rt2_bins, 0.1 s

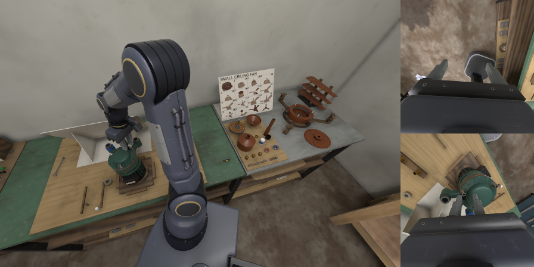R 382 -349 258, 9 15 -98, 9 98 16, 25. L 435 400 324, 0 -1 -100, 26 -96 1, 92. Base. Head -76 52. Camera -10 -74 792, 15 -60 -78, -97 -24 0

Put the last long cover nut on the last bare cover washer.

0 132 133 129 125 124 154 197 128 128 128 128 128 128 41 128 128 128 128 128
